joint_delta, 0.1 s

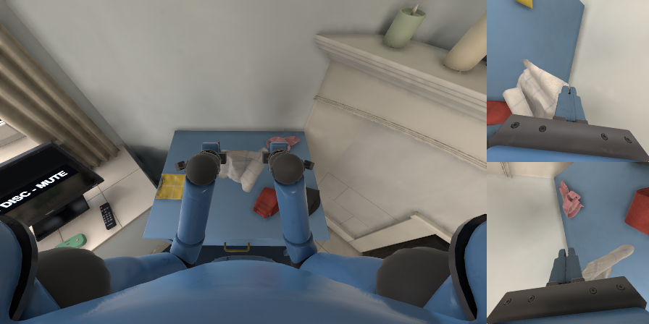R joints -24 4 142 -18 -100 -77, 491 -105 471, 74 0 -67, -67 0 -74, 5. L joints -26 4 142 -19 -100 -76, 490 99 472, 74 0 -67, 67 0 74, 2. Torso joints 679. Base. Head 0 56. Camera 101 0 987, 56 0 -83, 0 -100 0

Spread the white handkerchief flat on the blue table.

R500500500500500500496 L500500500500500501498 B500500500
